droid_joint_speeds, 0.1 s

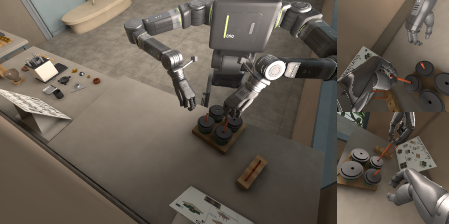R joints 81 61 -87 118 75 -51 15, 431 -175 212, 0 0 -100, 70 71 1, 22, tips 15 28 125, 24 65 125, 6 66 125, -10 40 66, -21 39 60. L joints 82 30 -78 103 68 -66 28, 480 11 260, -1 0 -100, -71 71 1, 0, tips 15 -40 124, 24 -53 125, 6 -56 125, -10 -40 64, -21 -39 58. Torso joints 386. Base. Camera 967 -59 847, -58 -24 -78, -28 96 -9

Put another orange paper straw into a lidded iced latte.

[0.00, 0.00, 0.00, 0.00, 0.00, 0.00, 0.00, 0.77, 0.000, 0.000, 0.000, 0.000, 0.000, 0.000, 0.000, 0.000, 0.000, 0.000, 0.000, 0.000, 0.000, 0.000, 0.000, -0.07, 0.01, -0.03, 0.02, -0.08, 0.05, 0.02, 1.00, 0.000, 0.000, 0.000, 0.000, 0.000, 0.000, 0.000, 0.000, 0.000, 0.000, 0.000, 0.000, 0.000, 0.000, 0.000, 0.000, 0.000, 0.000, 0.00]
